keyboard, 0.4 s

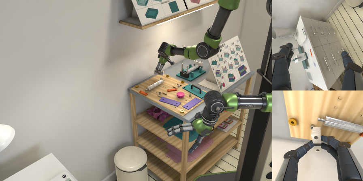R 122 903 1728, -28 95 15, -47 0 -88, 12, tips 0 -14 144, 12 15 146, -12 14 146. L 153 799 856, -76 65 -1, 65 76 1, 126, tips 0 75 145, 12 -74 147, -12 -74 147. Base. Camera 996, -3 52 85, 100 6 0

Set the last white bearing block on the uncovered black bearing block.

R> d86 r37 w13 i1 e8 x12
